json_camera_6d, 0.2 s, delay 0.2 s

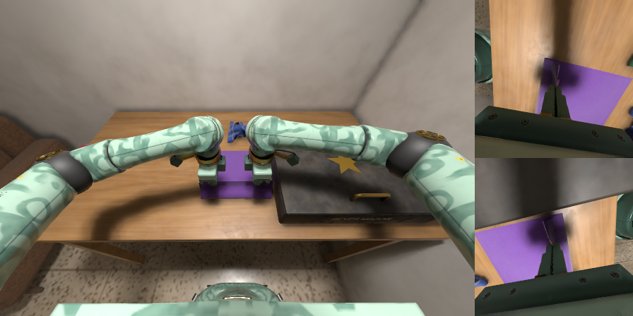R 66 75 528, 1 64 76, 1 76 -64, 2. L -80 77 527, -1 64 77, 0 -77 64, 2. Base. Head 0 50. Camera 529, 0 -64 -77
{"right": {"position": [0.066, 0.075, 0.528], "rotation": [1.000, -0.009, -0.002, 0.006, 0.765, -0.644], "gripper": 0.002}, "left": {"position": [-0.080, 0.077, 0.527], "rotation": [-1.000, -0.006, -0.010, -0.002, -0.768, 0.641], "gripper": 0.002}, "base": [0.000, 0.000, 0.000], "head": [-0.001, 0.872]}

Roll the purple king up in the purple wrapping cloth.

{"right": {"position": [0.067, 0.051, 0.565], "rotation": [1.000, -0.007, -0.004, 0.003, 0.768, -0.641], "gripper": 0.000}, "left": {"position": [-0.080, 0.053, 0.562], "rotation": [-1.000, -0.005, -0.010, -0.002, -0.771, 0.637], "gripper": 0.000}, "base": [0.000, 0.000, 0.000], "head": [-0.004, 0.872]}
